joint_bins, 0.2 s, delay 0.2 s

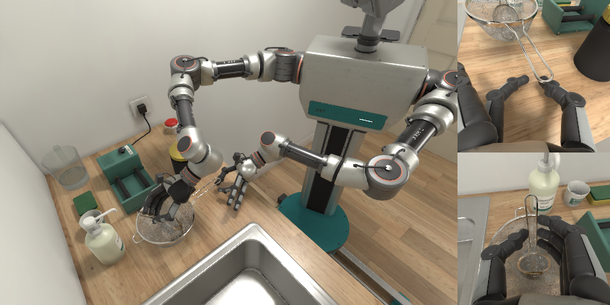R joints 100 51 -108 93 -142 70 -4, 724 -425 117, 70 -44 -56, -50 -86 5, 12, tips 0 -17 144, 23 14 146, 0 13 146, -23 12 146. L joints 72 -14 -93 85 -165 60 -18, 493 -330 46, 64 -61 -47, -69 -72 0, 14, tips 0 17 145, 23 -102 129, 0 -15 147, -23 -103 129. Torso joints 719. Base. Camera 996 -1 769, -63 -36 -68, -45 89 -5

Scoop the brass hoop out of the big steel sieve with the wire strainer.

128 128 128 129 128 128 129 0 128 128 128 128 128 128 128 128 128 128 128 128 128 128 128 128 128 128 128 29 128 128 128 128 128 128 128 128 128 128 128 128 128 128 128 128
